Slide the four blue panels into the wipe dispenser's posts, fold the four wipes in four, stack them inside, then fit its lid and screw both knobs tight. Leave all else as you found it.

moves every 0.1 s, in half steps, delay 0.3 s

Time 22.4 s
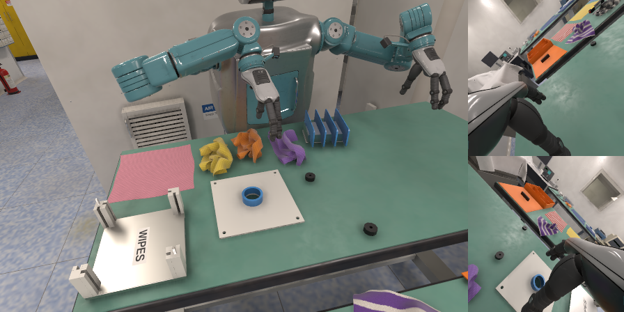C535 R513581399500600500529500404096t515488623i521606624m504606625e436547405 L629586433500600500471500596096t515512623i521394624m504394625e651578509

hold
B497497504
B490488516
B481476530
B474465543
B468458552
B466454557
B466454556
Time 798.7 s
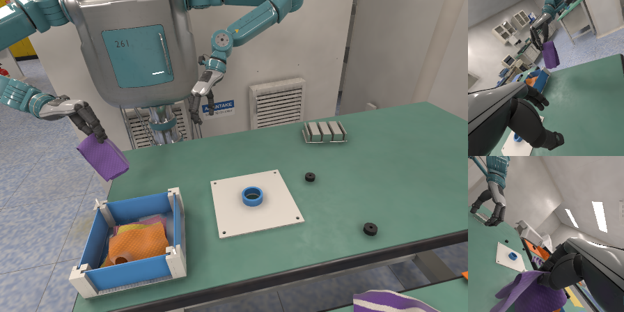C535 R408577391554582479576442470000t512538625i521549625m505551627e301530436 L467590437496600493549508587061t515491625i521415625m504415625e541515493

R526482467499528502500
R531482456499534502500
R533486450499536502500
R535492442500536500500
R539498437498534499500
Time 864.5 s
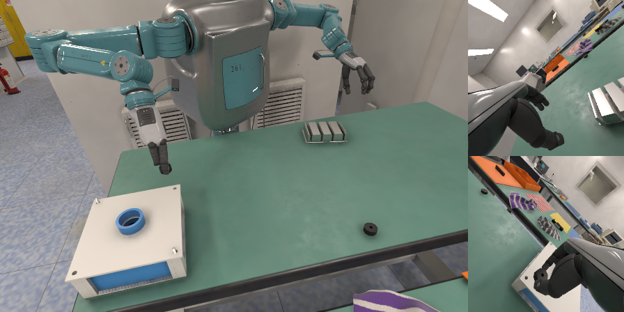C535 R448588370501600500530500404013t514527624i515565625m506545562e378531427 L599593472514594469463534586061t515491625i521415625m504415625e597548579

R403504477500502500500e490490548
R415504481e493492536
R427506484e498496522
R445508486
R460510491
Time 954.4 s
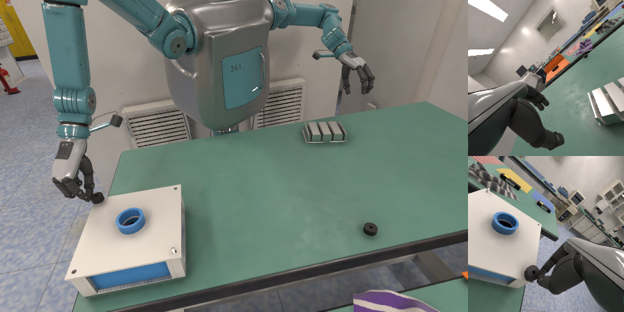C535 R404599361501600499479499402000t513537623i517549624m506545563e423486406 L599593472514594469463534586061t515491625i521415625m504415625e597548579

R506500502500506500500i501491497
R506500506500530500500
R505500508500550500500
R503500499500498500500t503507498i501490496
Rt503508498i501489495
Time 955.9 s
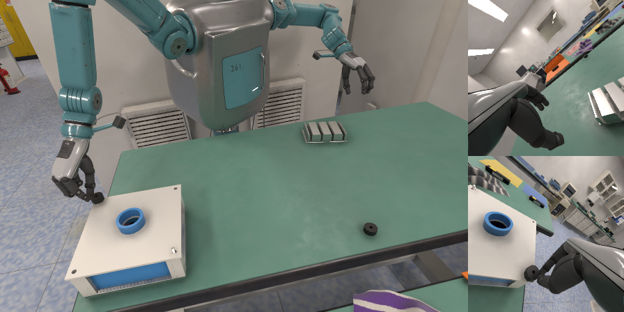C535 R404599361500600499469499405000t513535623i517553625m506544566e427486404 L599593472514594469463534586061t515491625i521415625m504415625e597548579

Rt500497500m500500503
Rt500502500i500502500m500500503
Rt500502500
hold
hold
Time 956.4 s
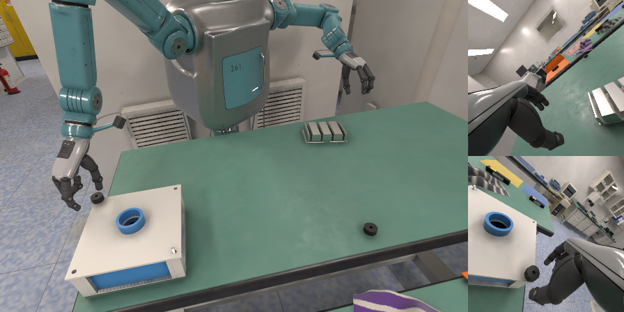C535 R404599361501600499469499405035t515511624i515580625m506543573e427486404 L599593472514594469463534586061t515491625i521415625m504415625e597548579

R500500500500496500500
R504500498500480500500
R507500497500466500500
R509500497500460500500
R509500497500460500500
R507500497500464500500
R504500500500470500500
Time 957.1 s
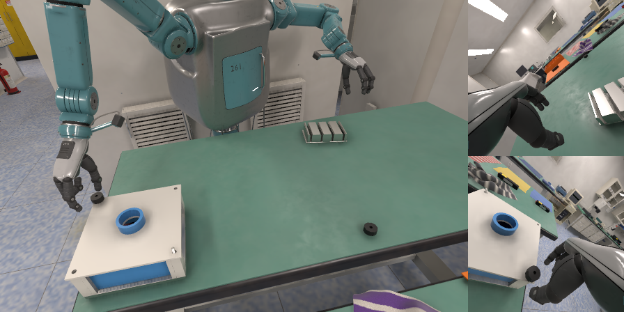C535 R405599361501600499482499402034t515513624i515581625m506544574e422486406 L599593472514594469463534586061t515491625i521415625m504415625e597548579

R503500499500476500500
R503500499500478500500
R503500499500478500500
R503500499500476500500
R503500499500476500500
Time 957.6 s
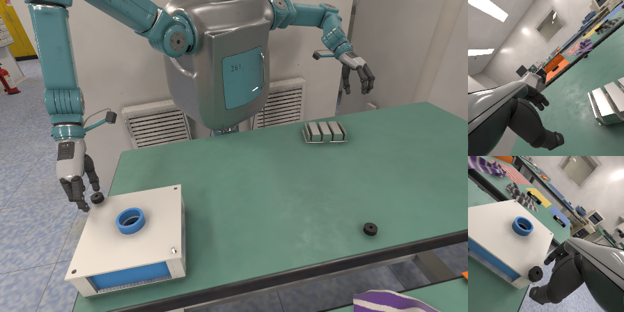C535 R406599360501600499512499401034t515513624i515581625m506544574e410487413 L599593472514594469463534586061t515491625i521415625m504415625e597548579

R504500500500478500500
R504500498500476500500
R503500499500472500500
R503500499500468500500
R503500499500466500500
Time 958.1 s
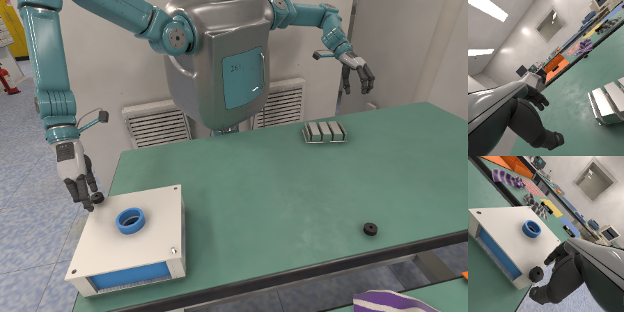C535 R407599360501600499533499406034t515513624i515581625m506544574e402490417 L599593472514594469463534586061t515491625i521415625m504415625e597548579

R503500499501466498500
R501500498501466498500
R501500498500458500500
R501500498500446500500
R501502498502440501500
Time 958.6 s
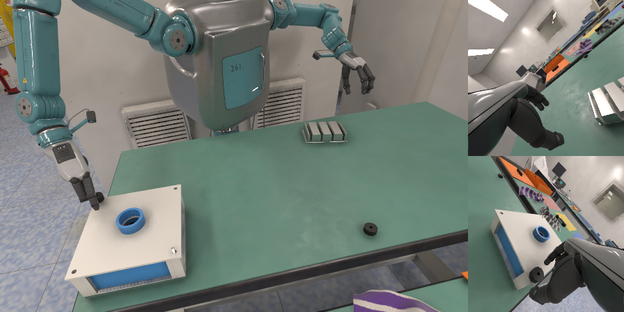C535 R408599360501600499558499419034t515513624i515581625m506544574e405491412 L599593472514594469463534586061t515491625i521415625m504415625e597548579

R501502498502438501500
R503500499500438500500
R502500501500438500500
R500500500500438500500
R499500497500438500500
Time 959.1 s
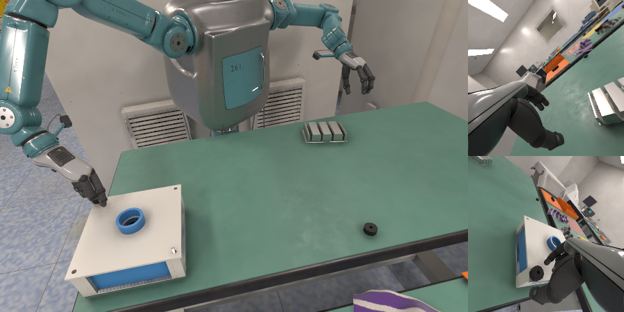C535 R408599359501600501590500455034t515513624i515581625m506544574e407497405 L599593472514594469463534586061t515491625i521415625m504415625e597548579

R499500497500440500500
R500500500500460500500
R500500500500484500500
hold
hold
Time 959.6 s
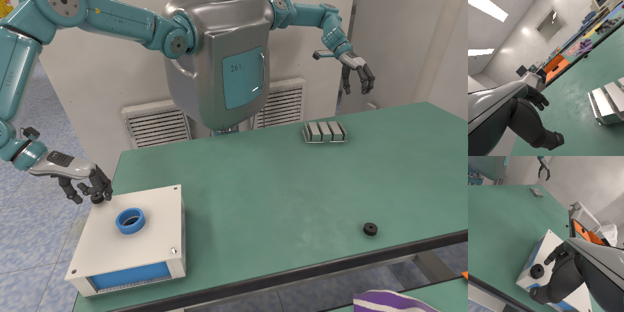C535 R408599359500600501599500511034t515513624i515581625m506544574e407506400 L599593472514594469463534586061t515491625i521415625m504415625e597548579

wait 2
R502500501
hold
R500500500
hold
Rt500502500i500498500
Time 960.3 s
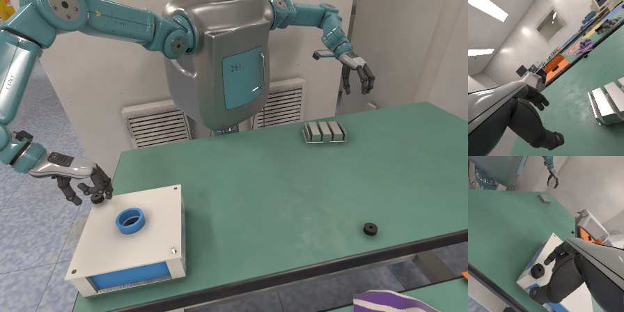C535 R408599359500600501598500518034t515513624i515581625m506544574e407507400 L599593472514594469463534586061t515491625i521415625m504415625e597548579

Rt500505500i500495500
Ri500495500
Rt500504500i500495500
Rt500504500i500495500
Rt500504500i500496500
Rt500504500i500496500
Rt500504500i500496500
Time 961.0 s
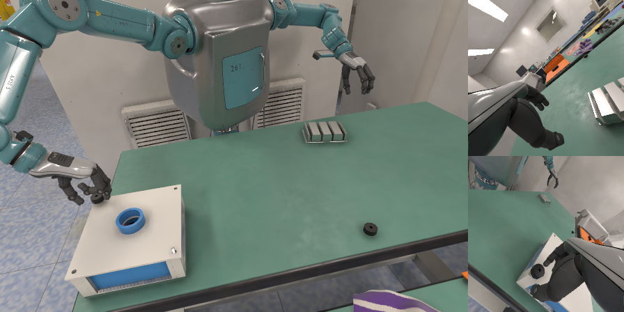C535 R408599359500600501598500518027t515517624i515576625m506544574e407507400 L599593472514594469463534586061t515491625i521415625m504415625e597548579

Rt500504500i500496500
Rt500504500i500496500
Rt500504500i500496500
Rt500504500i499500500
Rt500504500i500501500
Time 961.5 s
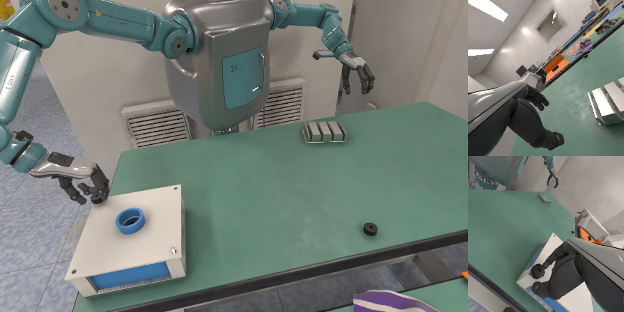C535 R408599359500600501598499518019t515523624i515570625m506544574e407507400 L599593472514594469463534586061t515491625i521415625m504415625e597548579

Rt500504500
Rt499504500
Rt500504500
Rt500504500
Rt500504500
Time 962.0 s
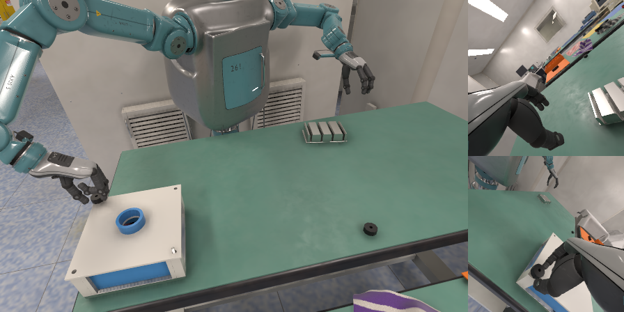C535 R408599359500600501598499518013t516528624i515569626m506544574e407507400 L599593472514594469463534586061t515491625i521415625m504415625e597548579

Rt500499500i500499500
Rt500503499i500495499m500500499
Rt500504499i500494499m500500497
hold
Rt501505499i501495499m500500497
Ri501495499m500500497
Rm500500497
Rt501505499i501494499m500500497
Rm500500497
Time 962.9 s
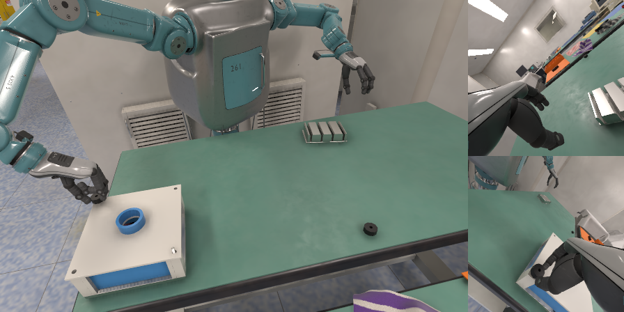C535 R408599359500600501598499518007t515533624i515567625m506544571e407507400 L599593472514594469463534586061t515491625i521415625m504415625e597548579

Rm500500497
Rt501506498
Ri501493498m500501498
hold
R500500500500510500500t501506498
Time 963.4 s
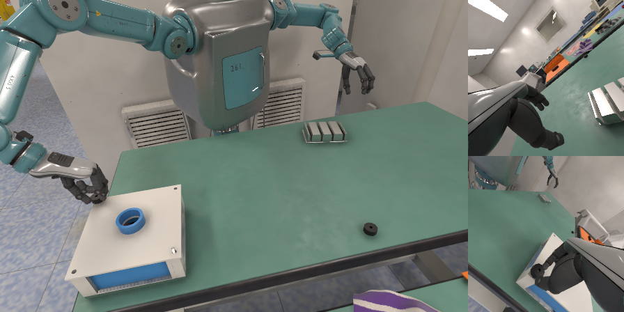C535 R408599359500600501598499518007t515533624i516567625m507544566e407507400 L599593472514594469463534586061t515491625i521415625m504415625e597548579

R500500500500536500500t501508498i501492498m500500499
R499500502500560500500i501492498
R499498502500570500500t502510497i501492498m500500499
R500498500500570500500t503511497i501491498m500500499
R502500501500570500500
R502498501501570498500
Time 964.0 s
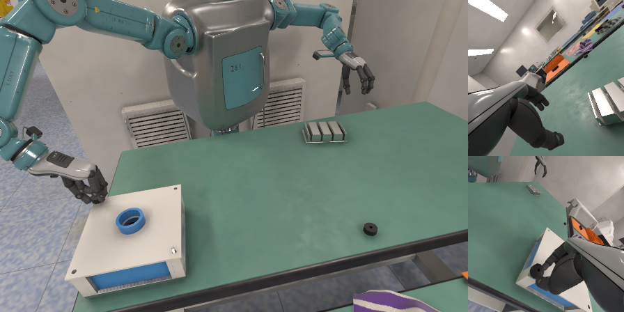C535 R408600359500600501600500495006t514534624i516565625m507545564e406504402 L599593472514594469463534586061t515491625i521415625m504415625e597548579

R502498501499568497500t504510497i500494498
R503498499498564499500
R503498499500560500500
R502498501501546498500
R502498501499532497500t505509498
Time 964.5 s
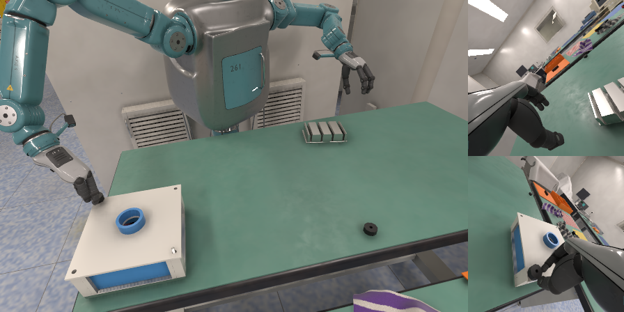C535 R407600358501600500577499437001t511536623i516559624m507545563e405495409 L599593472514594469463534586061t515491625i521415625m504415625e597548579

R503496499498522499500
R503496499500520500500
R503498499500520500500t505508498i500498500
R501498498498520499500
R501496498498520499500i501497500
